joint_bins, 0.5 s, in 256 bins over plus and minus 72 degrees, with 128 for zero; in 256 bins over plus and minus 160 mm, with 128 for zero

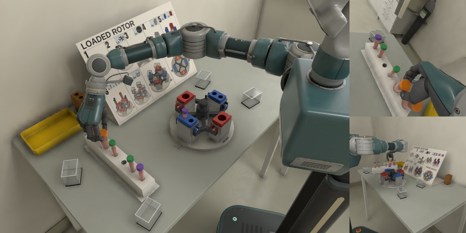R joints 86 20 -89 57 118 -66 -59, 642 19 902, -1 0 -100, 3 100 0, 30, tips 15 21 125, 24 66 126, 6 65 126, -10 41 66, -21 39 59. Torso joints 634. Base. Camera 263 551 1583, 17 -69 -71, -97 -23 -1

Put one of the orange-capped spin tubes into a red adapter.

130 128 129 129 128 126 130 32 129 140 124 127 122 126 128 121 126 128 128 125 128 128 124 128 128 128 128
